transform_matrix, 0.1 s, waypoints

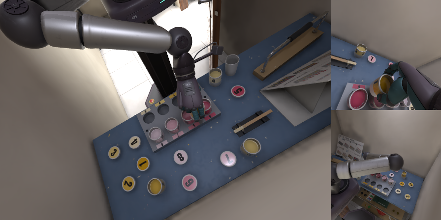R 505 0 161, 1 -1 -100, 94 -34 1, 48, tips 15 12 125, 24 75 126, 6 76 125, -10 42 56, -22 42 51. Base. Camera 733 -88 697, -47 -2 -88, 43 87 -25
matrix: 0.341 0.940 0.006 0.505 0.940 -0.341 -0.007 0.000 -0.005 0.008 -1.000 0.161; gripper: 0.048; thumb: 0.015 0.012 0.125; index: 0.024 0.075 0.126; middle: 0.006 0.076 0.125; ring: -0.010 0.042 0.056; little: -0.022 0.042 0.051
base: 0.000 0.000 0.000

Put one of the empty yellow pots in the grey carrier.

matrix: 0.169 0.986 -0.001 0.442 0.986 -0.169 0.005 0.022 0.004 -0.002 -1.000 0.164; gripper: 0.033; thumb: 0.017 0.042 0.119; index: 0.022 0.058 0.122; middle: 0.006 0.062 0.121; ring: -0.010 0.041 0.058
